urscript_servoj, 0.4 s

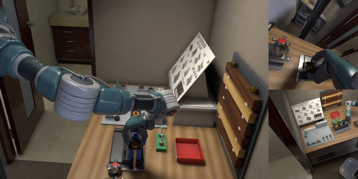R joints 71 62 -92 72 119 -89 -125, 453 -353 139, 1 0 -100, -64 77 0, 35, tips 15 22 124, 23 71 125, 6 72 125, -10 40 66, -22 39 60. Torso joints 858. Base. Camera 125 -987 750, 40 79 -47, 90 -44 2
servoj([1.2458, 1.0753, -1.6105, 1.2500, 2.0752, -1.5550, -2.1882])
rq_move(163)
set_thumb([0.015, 0.022, 0.124])
set_index([0.023, 0.071, 0.125])
set_middle([0.006, 0.072, 0.125])
set_ring([-0.010, 0.040, 0.066])
set_little([-0.022, 0.039, 0.060])
set_torso([0.858])
set_base([0.000, 0.000, 0.0000])

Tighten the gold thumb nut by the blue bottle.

servoj([1.3508, 0.9401, -1.7477, 1.2817, 1.8075, -1.7842, -2.7215])
rq_move(187)
set_thumb([0.016, 0.031, 0.123])
set_index([0.023, 0.067, 0.125])
set_middle([0.006, 0.067, 0.124])
set_little([-0.021, 0.039, 0.059])
set_torso([0.856])
set_base([0.000, 0.000, 0.0004])
